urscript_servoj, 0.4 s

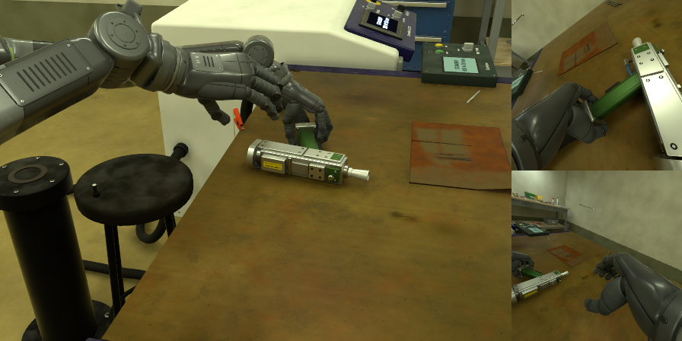R joints 112 6 -89 79 -123 45 -103, 614 188 254, 18 50 -85, 89 28 36, 55, tips 15 11 124, 21 82 125, 4 82 125, -12 82 121, -28 84 110. L joints 69 56 -42 50 71 -58 -3, 637 566 16, 2 -11 -99, -98 -20 0, 39, tips 15 -18 124, 20 -69 126, 5 -75 126, -12 -64 122, -28 -66 109. Torso joints 167. Camera 827 -523 572, -24 84 -50, 97 26 -3
servoj([1.9622, 0.1049, -1.5594, 1.3778, -2.1420, 0.7845, -1.7899]) # right
rq_move(108) # right
set_thumb([0.015, 0.011, 0.124]) # right
set_index([0.021, 0.082, 0.125]) # right
set_middle([0.004, 0.082, 0.125]) # right
set_ring([-0.012, 0.082, 0.121]) # right
set_little([-0.028, 0.084, 0.110]) # right
servoj([1.2059, 0.9756, -0.7257, 0.8739, 1.2416, -1.0083, -0.0526]) # left
rq_move(151) # left
set_thumb([0.015, -0.018, 0.124]) # left
set_index([0.020, -0.069, 0.126]) # left
set_middle([0.005, -0.075, 0.126]) # left
set_ring([-0.012, -0.064, 0.122]) # left
set_little([-0.028, -0.066, 0.109]) # left
set_torso([0.167])

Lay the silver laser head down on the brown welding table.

servoj([1.9624, 0.1034, -1.5594, 1.3751, -2.1406, 0.7842, -1.7917]) # right
rq_move(107) # right
servoj([1.1950, 0.9805, -0.7223, 0.8838, 1.2439, -0.9942, -0.0513]) # left
rq_move(133) # left
set_thumb([0.015, -0.014, 0.124]) # left
set_index([0.021, -0.073, 0.126]) # left
set_middle([0.005, -0.080, 0.126]) # left
set_ring([-0.012, -0.069, 0.122]) # left
set_little([-0.028, -0.071, 0.109]) # left
